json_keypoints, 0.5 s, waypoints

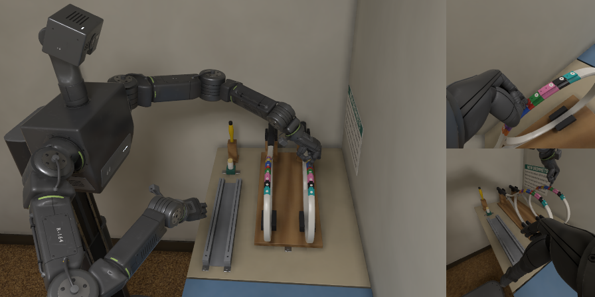R 316 -22 288, -44 41 -80, 74 67 -6, 81, tips 13 -10 103, 18 89 104, 3 90 105, -11 90 102, -24 88 86. L 669 254 293, 0 0 -100, -100 -8 0, 0, tips 17 -37 68, 15 -39 104, 5 -37 62, -9 -34 56, -18 -33 50. Base. Camera 683 -836 1097, -23 80 -56, 97 22 -8
{"right": {"points": [368.5, -70.9, 384.3, 278.9, -55.5, 291.2, 353.1, 12.2, 285.4], "thumb": [12.6, -10.4, 103.3], "index": [17.7, 89.0, 104.3], "middle": [3.3, 89.6, 105.3], "ring": [-10.5, 89.9, 102.2], "little": [-23.7, 87.9, 85.7]}, "left": {"points": [669.4, 254.1, 413.3, 659.2, 253.2, 293.3, 679.1, 254.9, 293.2], "thumb": [17.5, -36.9, 67.8], "index": [14.6, -39.2, 104.3], "middle": [5.4, -36.9, 62.2], "ring": [-8.8, -33.8, 55.6], "little": [-18.5, -32.8, 49.9]}, "base": [0.0, 0.0, 0.000]}

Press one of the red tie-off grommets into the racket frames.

{"right": {"points": [368.4, -70.7, 384.1, 278.9, -55.3, 291.0, 353.0, 12.4, 285.2], "ring": [-10.6, 89.9, 102.2]}, "left": {"points": [668.7, 254.4, 398.1, 658.6, 252.9, 278.1, 678.5, 254.7, 278.1], "thumb": [17.4, -37.0, 67.9], "index": [14.0, -40.5, 105.3], "middle": [5.7, -36.9, 62.8], "ring": [-8.8, -33.8, 55.5], "little": [-18.4, -32.8, 49.8]}, "base": [-0.8, -0.4, 0.000]}
